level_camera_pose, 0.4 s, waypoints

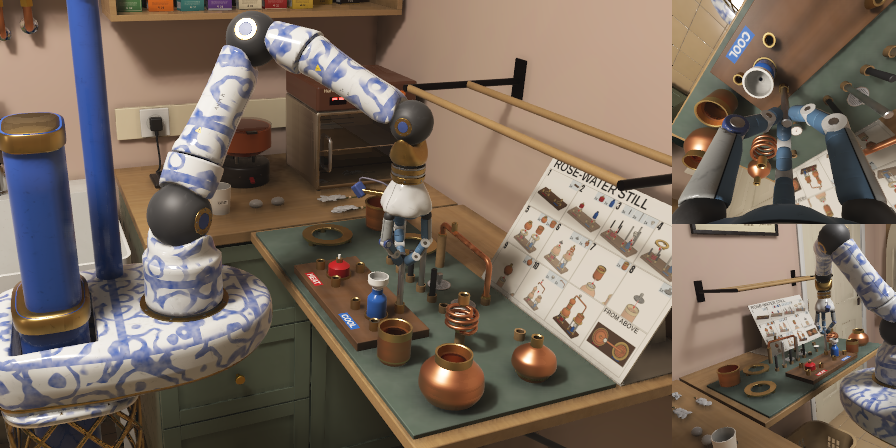R 137 566 1218, 0 100 2, 80 -2 60, 7, tips 0 -10 147, 13 7 147, -9 6 147. Base. Camera 708, 1 38 92, 100 -3 0
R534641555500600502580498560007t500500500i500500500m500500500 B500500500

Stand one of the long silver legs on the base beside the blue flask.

R534641555500600502580499560014t500496499i503502499m497501499
